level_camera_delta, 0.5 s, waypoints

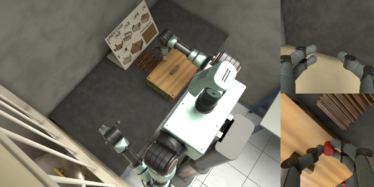R 121 1400 831, 0 100 0, -12 0 99, 10, tips 0 -14 145, 12 14 146, -12 14 146. L -214 1302 292, -27 92 27, 75 38 -54, 40, tips 0 29 145, 12 -28 147, -12 -28 147. Base. Camera 2368, -2 93 38, 100 2 0

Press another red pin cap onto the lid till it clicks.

R436507415500500500490t500524487i500480491m500480490 L500500500500500500501t500500500i500500500m500499500 B500500500
